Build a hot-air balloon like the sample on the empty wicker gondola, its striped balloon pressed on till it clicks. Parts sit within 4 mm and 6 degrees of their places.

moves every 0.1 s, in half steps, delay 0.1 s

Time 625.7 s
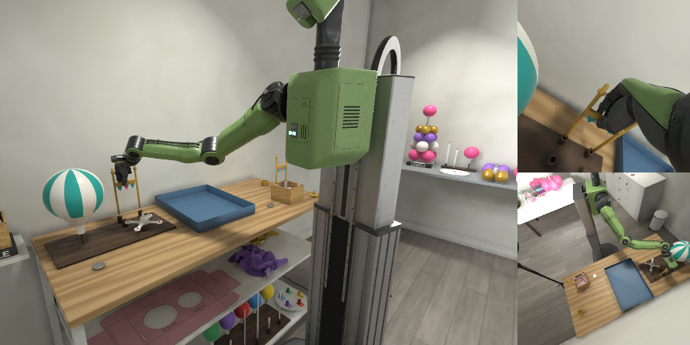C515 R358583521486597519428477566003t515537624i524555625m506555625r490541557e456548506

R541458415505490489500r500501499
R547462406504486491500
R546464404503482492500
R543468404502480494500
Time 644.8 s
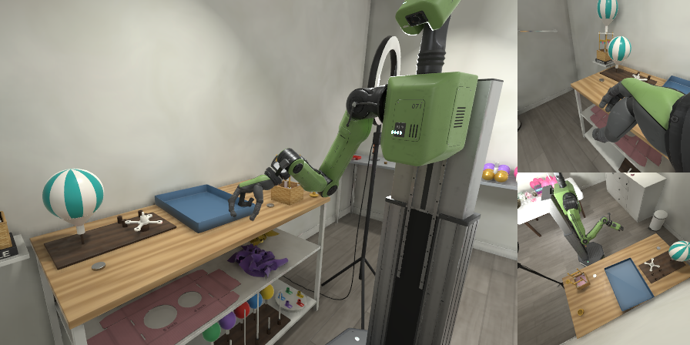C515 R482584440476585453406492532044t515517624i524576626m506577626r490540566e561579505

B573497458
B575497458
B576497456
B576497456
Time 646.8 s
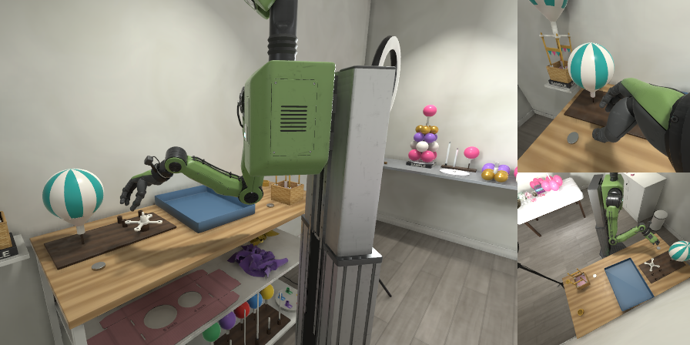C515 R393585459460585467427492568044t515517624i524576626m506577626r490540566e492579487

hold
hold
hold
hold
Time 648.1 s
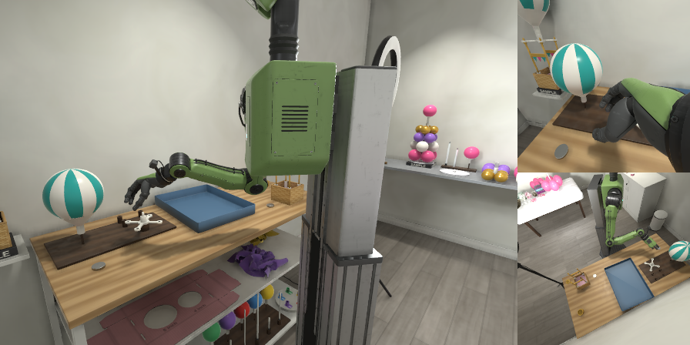C515 R389590475449579467435489575044t515517624i524576626m506577626r490540566e498569505

R478532607480510516500
R481532607477508514500
R484532594476506511500
R487532578480506509500
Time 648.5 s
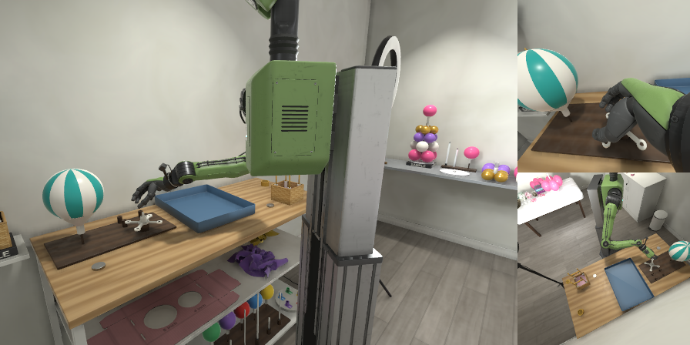C515 R385597496439568459440494580044t515517624i524576626m506577626r490540566e499555519

R492530552487504506500
R495528530491504503500
R496518514
hold
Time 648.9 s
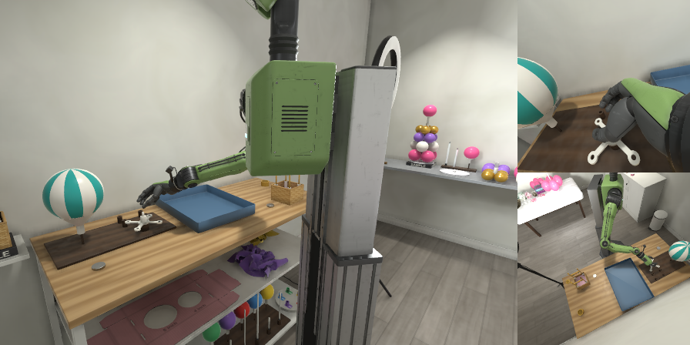C515 R384603506435561454442500582044t515517624i524576626m506577626r490540566e499555520

hold
hold
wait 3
R499498497
hold
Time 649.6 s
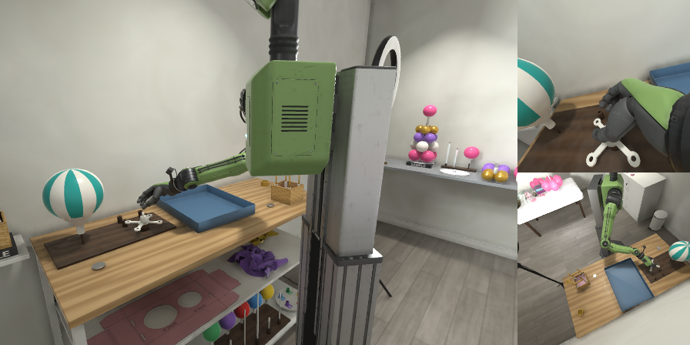C515 R383603506435561455443500582044t515517624i524576626m506577626r490540566e499555519

hold
hold
R500522500
R502542501
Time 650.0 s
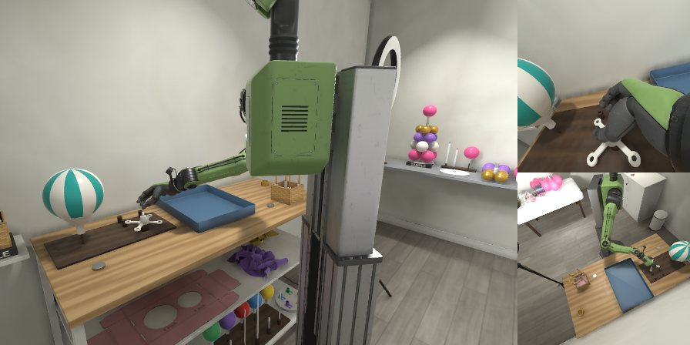C515 R383604506435561455443500582044t515517624i524576626m506577626r490540566e499556518

R500554500
R500550500
R500544500
R500530500
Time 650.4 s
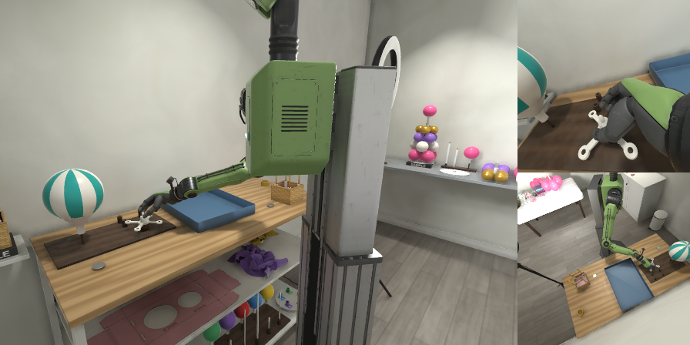C515 R384614506435561454442500582044t515517624i524576626m506577626r490540566e499563512

R501516498
R501506498500500500500
hold
hold
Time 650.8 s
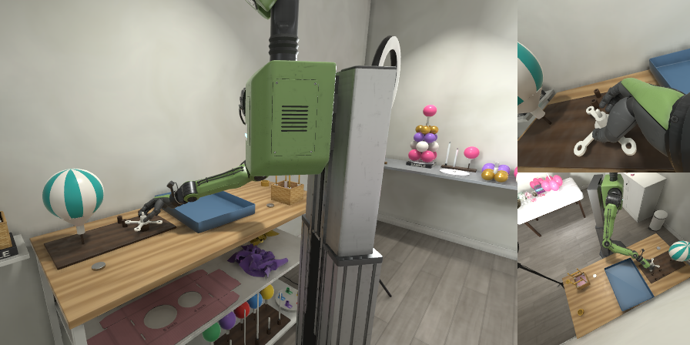C515 R384617506436561454442500582044t515517624i524576626m506577626r490540566e499565510

Rt500504500i500495500m500495500
Rt500505500i500494500
Rt500505500i500494500m500494500
Rt500504500i500494500m500494500
Rt500504500i500494500m500494500
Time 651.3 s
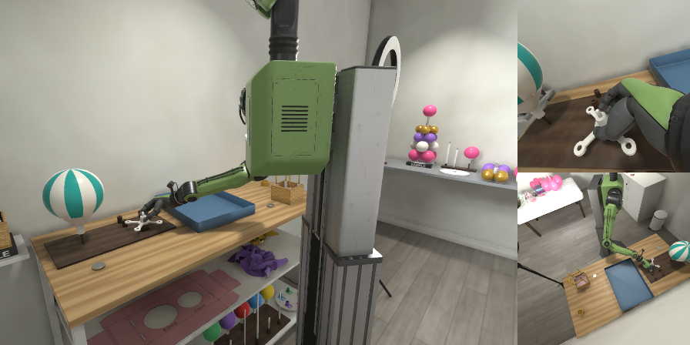C515 R384616506436561454442500582032t515522624i524569626m506570626r490540566e499564510

Rt500504500i500494500m500494500
Rt500504500i500494500m500494500
Rt500504500i500494500m500494500
Rt499505500i500494500m500494500
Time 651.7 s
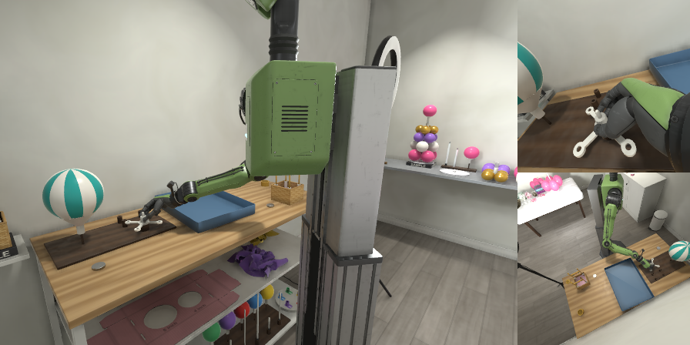C515 R384616506436561454442500582021t516526625i524562626m506562626r490540566e499564510

Rt499500500m500499500
Rt500508498i499496498m500496498
Rt501516495i498493497m500493496r500500497
R500498500t502520494i498492497m499492496
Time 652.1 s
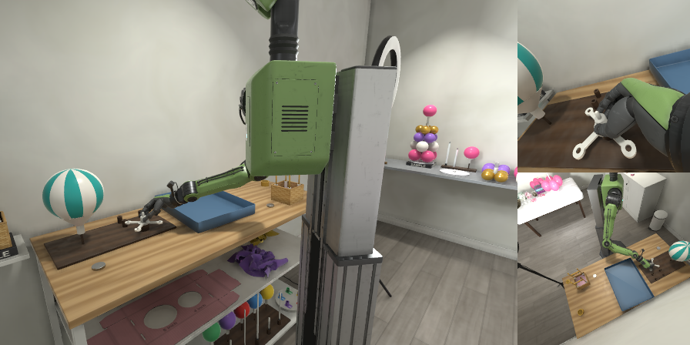C515 R384616506436561454442500582018t515527624i524560625m507561625r490540565e499564510

R500484500t501515496i499493498m499494497r500500497
R498468499r500500497
R491450499501504498500
R484438499501510498500r500500497
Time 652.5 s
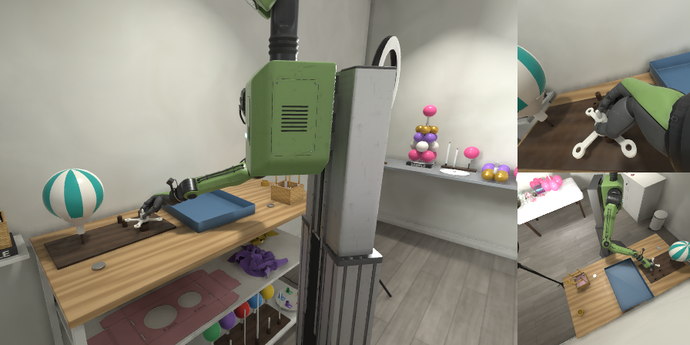C515 R383611506435562455443500582017t515528624i525560626m506561625r490540561e499561514

R474424500502518497500
R468414501502526497500r500501497
R467406503503530499500
R470400502503530499500
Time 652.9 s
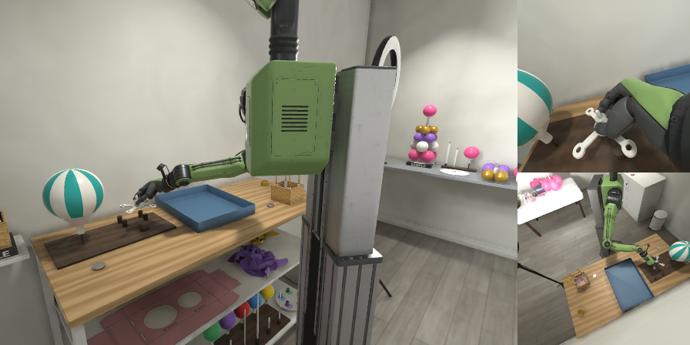C515 R377594507430563468458500591017t515528624i525560626m506561625r490541558e493558516

R473394504504530501500i498493497r500501498
R477392506503530502500t502516496i498492497m500493497
R478390505501528503500t502518495i498491497m500492497r500501499
R478394500501526503500t502520494i498490497m500491496
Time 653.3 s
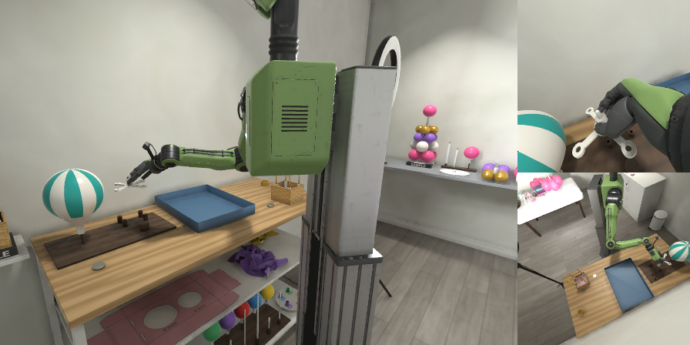C515 R372572508424563484478497597017t515528624i524560625m506561625r490542556e483557515

R481402497498520503500r500501500
R483416496497514505500t502519494
R488436497497510505500
R491456499498506503500
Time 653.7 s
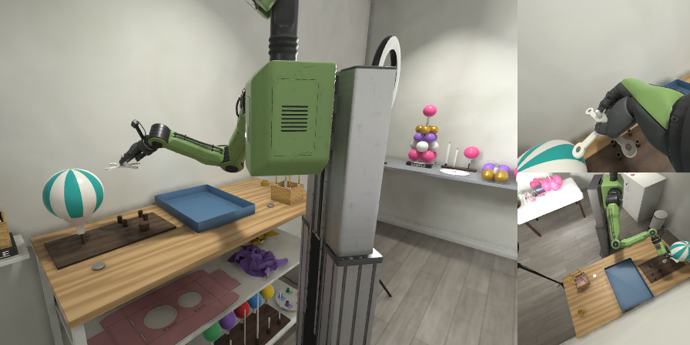C515 R368555508421560492489499599017t515529624i524560626m506561625r490543556e472556511

R496476499
hold
R500498500500500500500
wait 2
B500500495
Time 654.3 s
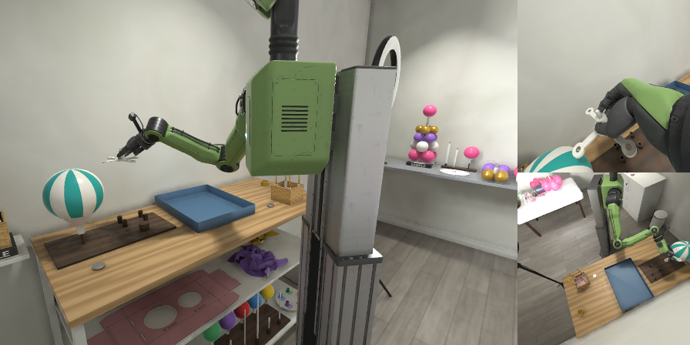C515 R367551508420560493491499600017t515529624i524560626m506561625r490543556e470556511

B499500487
B498500475
R503500502 B497500465
B496500455
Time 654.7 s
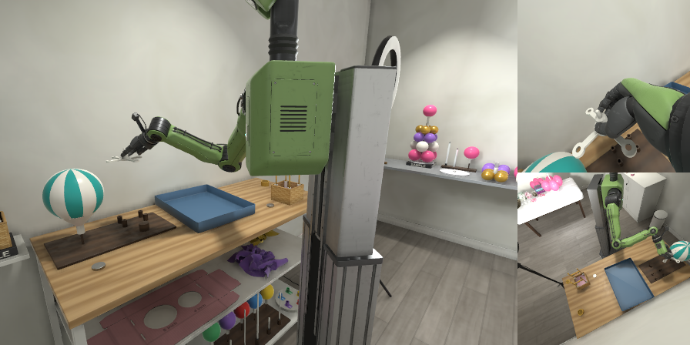C515 R372552515420560497495499600017t515529624i524560626m506561625r490543556e477556514

R503500502 B496500447
B495500439
R502498501500500500500 B495500432
B494500426
